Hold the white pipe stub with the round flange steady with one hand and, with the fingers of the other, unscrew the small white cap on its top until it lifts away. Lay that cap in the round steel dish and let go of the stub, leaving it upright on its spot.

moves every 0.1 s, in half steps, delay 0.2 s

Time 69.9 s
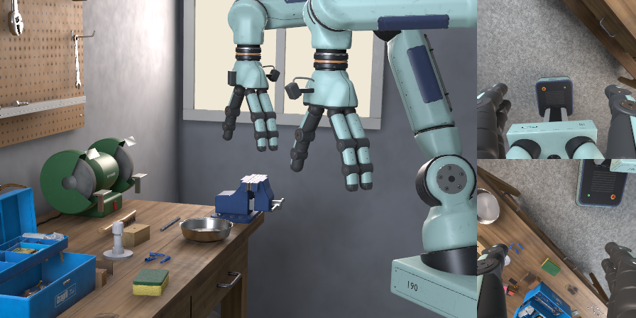C509 R504560682500600500549500413152t500408677i515590678m485590678e590490702 L537560578500600500451500587153t500592677i515409678m485409678e625496564

hold
R495502504500510500500t500504500i500497500m500497500 L496504512499504503500t500496500i500504500m500504500
R484508508501528502500t500507500i500493500m500493500 L491512531497508508500t500493500i500508500m500508500
R470516518501550502500t500510500i500490500m500490500 L482522558492514514500t500490500i500510500m500510500
R458520525499570503500t500510500i500490500m500490500 L475532580490520519500t500490500i500510500m500510500
R451522529500582504500t500509500i500490500m500490500 L471536592490524523500t500491500i500510500m500510500
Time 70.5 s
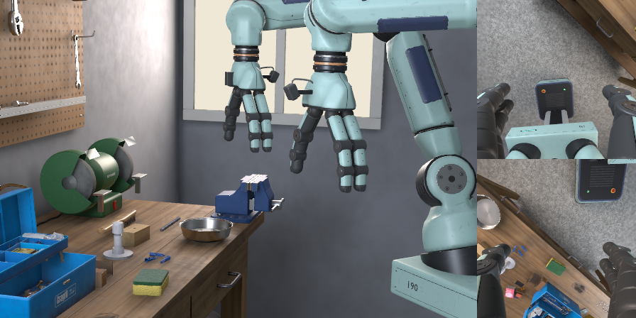C509 R501562684499600500531501405145t500415677i515583679m485583679e588491702 L535563584495600498456500590145t500585677i515417678m485417678e625495566

R451526529500586504500t500507500i500489500m500489500 L470538595491526527500t500492500i500511500m500511500
R452524527498586505500t500506499i500490499m500490499 L470536595493526526500t500494500i500511500m500511500
R450524526498586505500t500506499i500490499m500490499 L469538593493526526500t500494500i500511500m500511500
R450524526498586505500t500506500i500490500m500490500 L469540593495526527500t500494500i500511500m500511500
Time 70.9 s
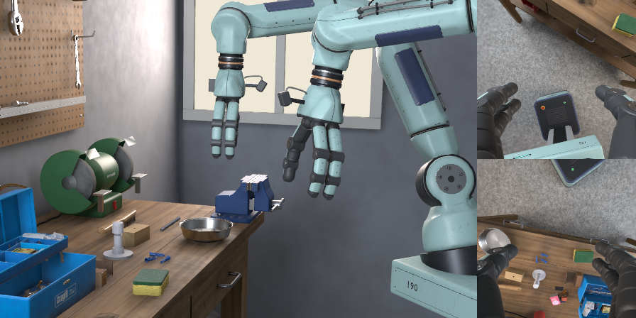C509 R490567690497600500471500404122t500426677i515570678m485570678e580494702 L529570604477597494472500596122t500574677i515430678m485430678e626494573

R451526527498586505500t500507500i500489500m500489500 L470540595495526527500t500493500i500511500m500511500
R452524527497586508500t500508500i500488500m500488500 L469538593498524529500t500492500i500511500m500511500
R450524526497586508500t500509500i500488500m500488500 L469540593498524529500t500492500i500511500m500511500
R450524526496586506500t500509500i500488500m500488500 L468540591500526528500t500491500i500512500m500512500e487510533
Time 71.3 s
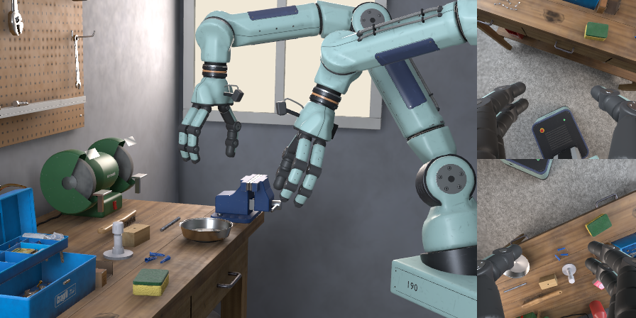C509 R480572696494600501421496439101t500434677i515557678m485557678e572498702 L522579623459591496490500600101t500566677i515443678m485443678e624495581

R449526524494586507500t500509500i500488500m500488500 L468542589500526528500t500491500i500512500m500512500
R449526524494586507500t500509500i500488500m500488500 L468542589503526529500t500491500i500512500m500512500
R450526526494586507500t500509500i500488500m500488500 L468542591504526528500t500491500i500512500m500512500
R450526526492586507500t500509500i500489500m500489500 L466542590504526528500t500491500i500505500m500505500
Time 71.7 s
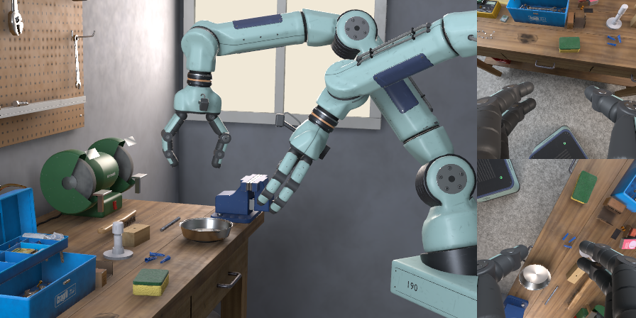C509 R469578701492600502400492497076t500445677i515543678m485543678e564503701 L515587643442581505508500600076t500556677i515457678m485457678e621498590

R449528524492586507500t500510500i500495500m500495500 L465544588506526528500t500490500i500505500m500505500
R458524520494572507500t500511500i500496500m500496500 L471538575507522523500t500489500
R470516516495552504500t500511500 L479526553505516518500t500489500
R478510510495538504500t500501500i500499500m500499500e484516504 L485518538503512514500t500496499i500504499m500504499
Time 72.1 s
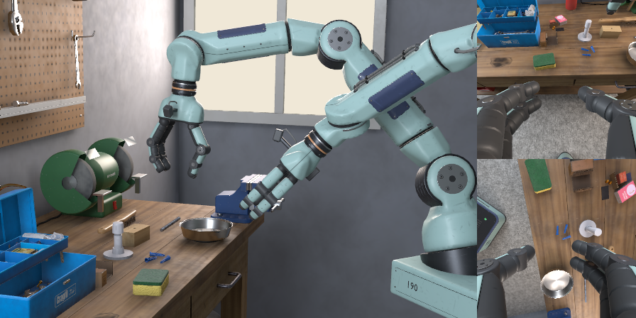C509 R459584706489599503416489554056t500456677i515534678m485534678e555509700 L508596661431570519526500597057t500544677i515464678m485464678e620503605

R481508507497534503500t500507499i500492499m500492499e487514505 L487516533504510511500t500488497i500511498m500511498
R480512510497534503500t500502500i500499500m500499500 L487518533504510509500t500497500i500500499m500500499
R476514511497538503500t500505500 L485520538504510511500i500497500m500497500
R475514512495542504500t500505499i500498499m500498499 L480522544505512513500t500503501i500494501m500494501
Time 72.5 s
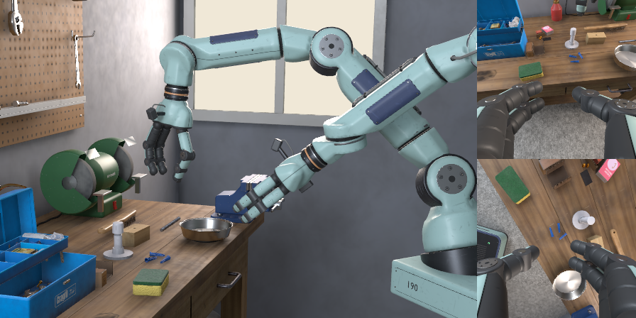C509 R454586708488599503434490575043t500463676i515529678m485529678e551512700 L505600669427564526533500594040t500533676i515471677m485471677e623507620

R473514513493546505500t500503500i500502500m500502500 L479520551506514517500
R469518514493550505500t500501500 L477524552506514517500
R463522514493562505500 L472532562508518521500
R455526517491572505500 L468542572510522522500
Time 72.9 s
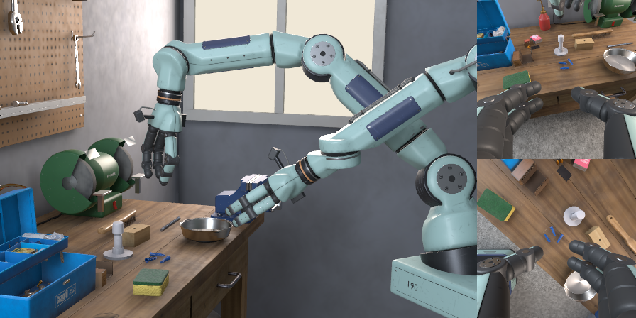C509 R449589711486599503463492592042t500467676i515531678m485531678e546517700 L501605680425555536542500591048t500536677i515466678m485466678e629521642

R452530520490578508500 L465552577513524523500e459590539
R450534521488582509500 L464556580515524522500e440580510
R453532518488580509500 L465558571515524522500e429576493
R457532516488574507500 L467556564514522520500e425574482
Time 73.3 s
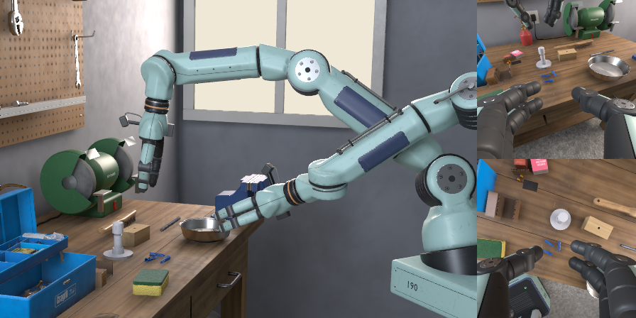C509 R439595715484599504517499598043t500467676i515532678m485532678e538527698 L494614696425540552557500582048t500536677i515466678m485466678e621538650

R466526513491558505500 L472548545512518515500e435566480
R477520507493542505500 L479538529511512511500
R488508502497524503500 L490524512507508506500
L497510503
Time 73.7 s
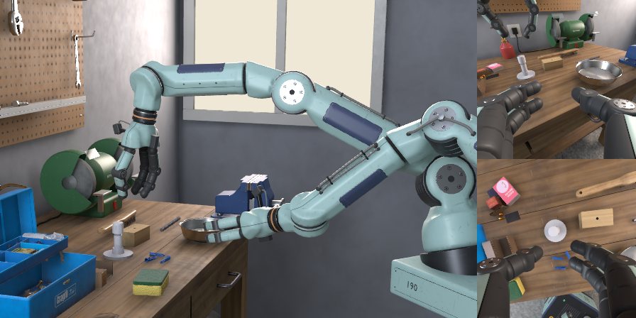C509 R431601718482598504557507582043t500467676i515532678m485532678e531537697 L488623707428527564567501574048t500536677i515466678m485466678e609552648

hold
hold
hold
R492510501496516501500
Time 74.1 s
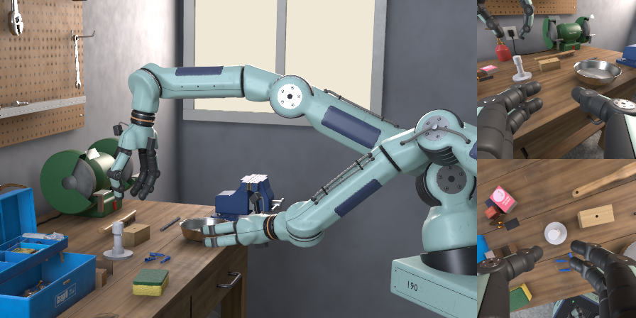C509 R431601718482598505561508579043t500467676i515532678m485532678e531538697 L488625708429526566568500573048t500536677i515466678m485466678e607554647

R484520502494536502500
R479534502493552503500
R477538502491560504500
R479540502490564506500
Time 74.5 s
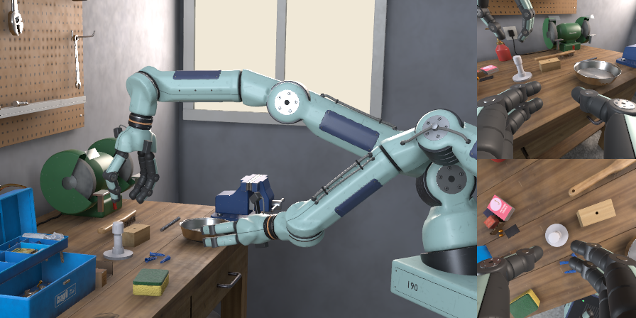C509 R428605718482598505576511564043t500467676i515532678m485532678e528543696 L488625708429526566568500573048t500536677i515466678m485466678e607554647

R481542501490566506500
R485544501490566506500
R490544502490564506500t500501500i500499500m500499500
R492538501491556505500t500502500
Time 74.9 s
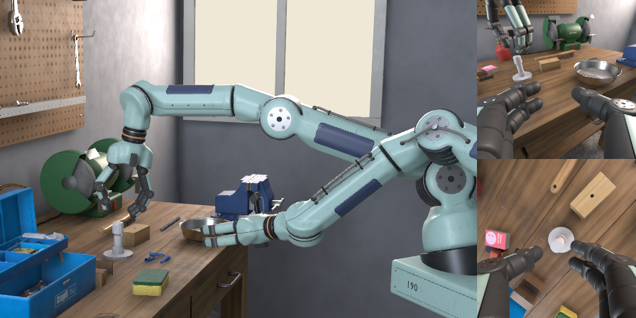C509 R424614719481598507596518521043t500467676i515532678m485532678e524551695 L488625708429526566568500573048t500536677i515466678m485466678e607554647

R496532500493548503500t500505499i500496499m500496499
R497524499494536502500t500502500i500498500m500498500
R500518500497526503500t500504500i500496500m500496500
Rt500503501i500497501m500497501
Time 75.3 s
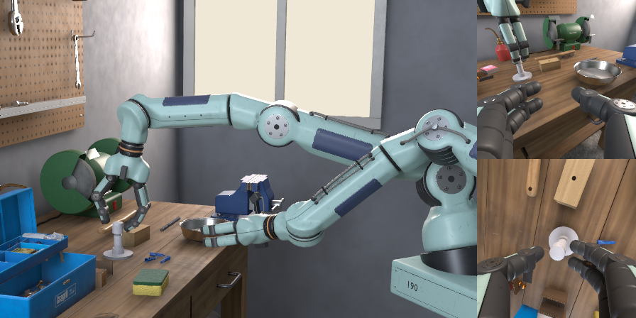C509 R423622719481598508597520485037t500470676i515530677m485530677e523554694 L488625708429526566568500573048t500536677i515466678m485466678e607554647

R500500500498504501500t500504501i500496501m500496501
Rt500504500i500496500m500496500
R500502500500500500500t500505500i500495500m500495500
Rt500505500i500495500m500495500
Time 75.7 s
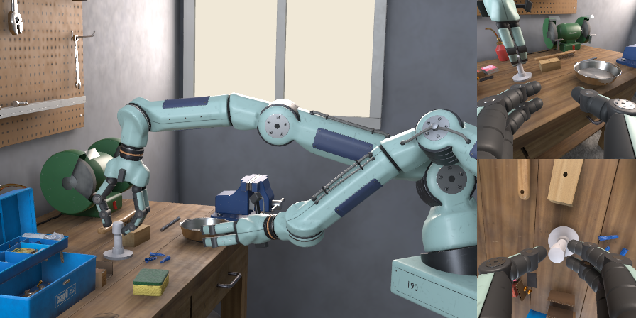C509 R423623719480598508596521479030t500474677i515526678m485526678e523554694 L488625708429526566568500573048t500536677i515466678m485466678e607554647

Rt500505500i500495500m500495500
R500500500t500505500i500495500m500495500
Rt500501500i500499500m500495500
Rt500503499i500498499m500498499
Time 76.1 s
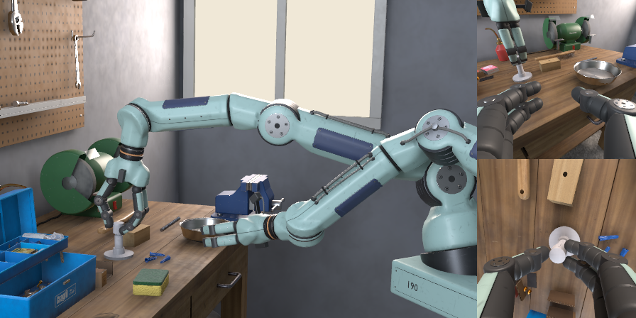C509 R423622719480598508596521479020t500479677i515521678m485521678e524553694 L488625708429526566568500573048t500536677i515466678m485466678e607554647

Rt500507497i500494498m500495498
Rt500511495i500492497m500493497
Rt500509497i500494498m500495498
R500492500i500494498m500494498
R500484500
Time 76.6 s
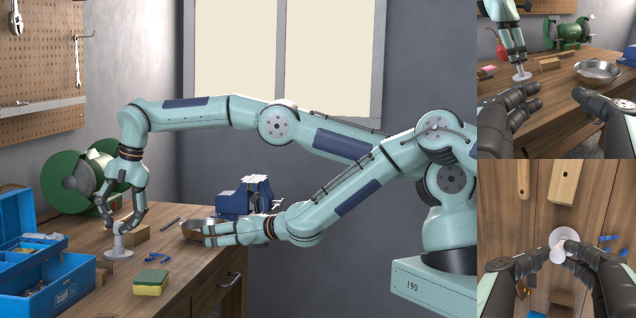C509 R423622719480598508596521479018t500480676i515520678m485519678e524553694 L488625708429526566568500573048t500536677i515466678m485466678e607554647

R503476501i500493498
R506470500
R508470499t500508497
R510476498t500509497i500492498m500493498
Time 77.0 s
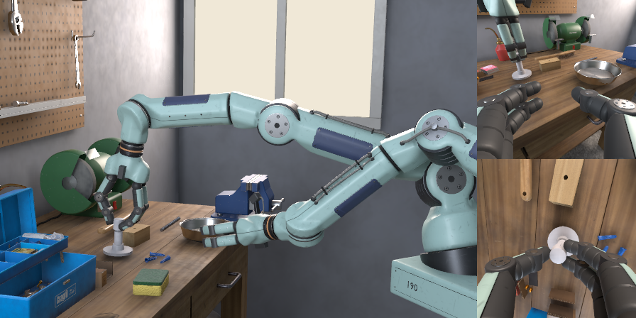C509 R424618719480598508596521479018t500480676i515521678m485520678e524551694 L488625708429526566568500573048t500536677i515466678m485466678e607554647

R508486499t500510496i500491497m500492497
Rt500511496i500490497m500491497
hold
hold
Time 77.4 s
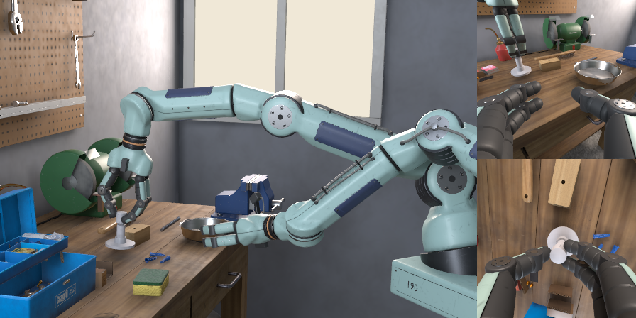C509 R425615719480598508596521479017t500481676i515520678m485520678e526548694 L488625708429526566568500573048t500536677i515466678m485466678e607554647

R515496501499500498500
R533496502
R551494504499500498500
R561494502499500496500e545420511
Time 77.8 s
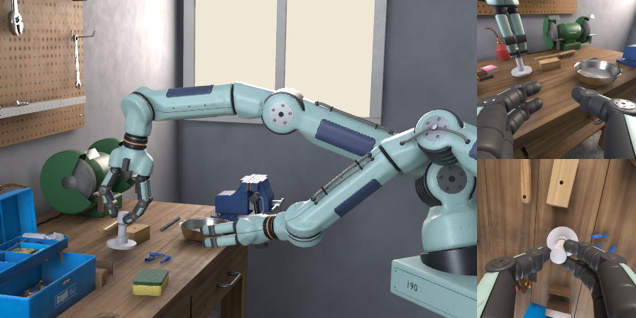C509 R428615719481598508596520479017t500481676i515520678m485520678e528542694 L487625708429526566568500573048t500536677i515466678m485466678e607554647

R568494504
R577496505499500496500
R585494504499500496500
R594494505499500496500
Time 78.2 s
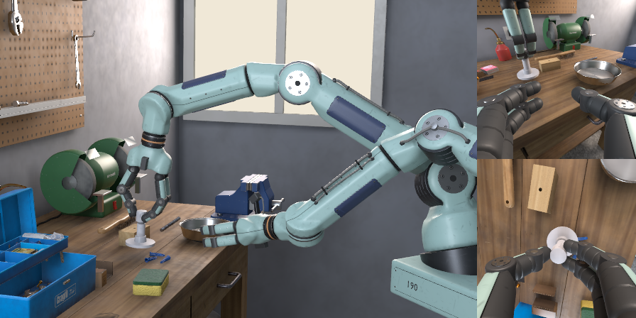C509 R442615720482598507596519479017t500481676i515520678m485520678e538525696 L488625708429526566568500573048t500536677i515466678m485466678e607554647

R599498507499500496500
R595502507498500494500
R581508505
R553520503500500496500
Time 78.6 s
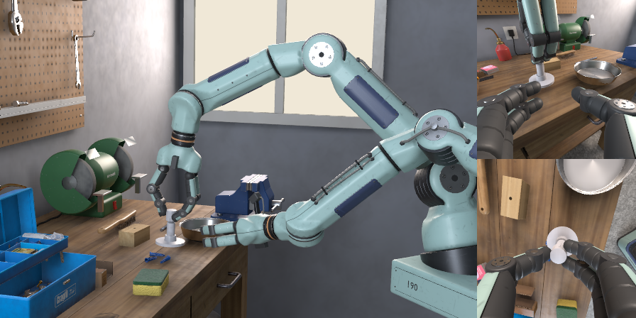C509 R462614721484599506596517479017t500481676i515520678m485520678e552511698 L488625708429526566568500573048t500536677i515466678m485466678e607554647

R524532501
R506532500
R502526499499500498500
R502516499
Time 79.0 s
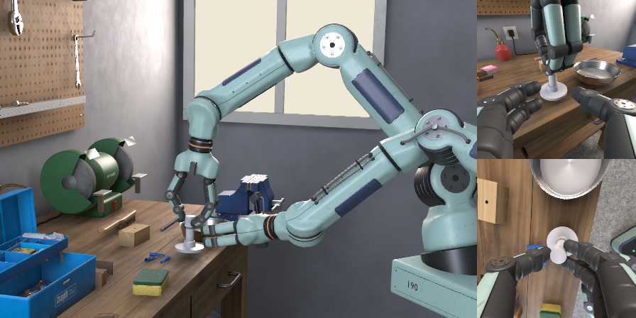C509 R469620722486599506597515479017t500481676i515520678m485520678e555509699 L488625708429526566568500573048t500536677i515466678m485466678e607554647

R502512499
R500506500
R500502500
hold
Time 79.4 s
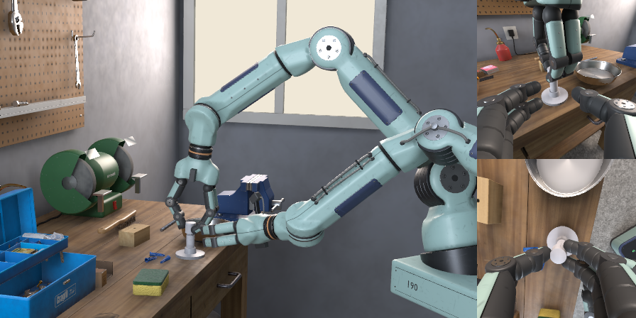C509 R469623722486599506597515479017t500481676i515520678m485520678e553510699 L488625708429526566568500573048t500536677i515466678m485466678e607554647

hold
L488508507
L476518516
L464526522
L459530528
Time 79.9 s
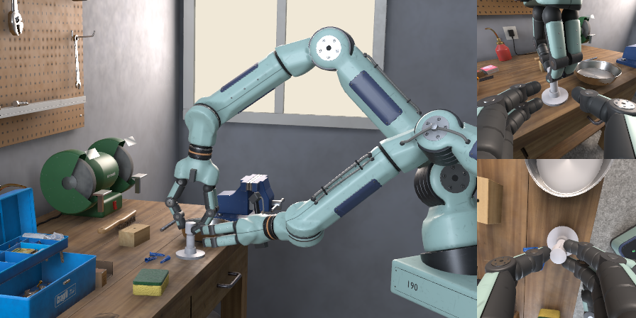C509 R469623722486599506597515479017t500481676i515520678m485520678e553510699 L486626709429526566568500573048t500536677i515466678m485466678e605557646

L456528532502498499500
L456526532
L462520529
L469516527t500498500i500502500m500502500
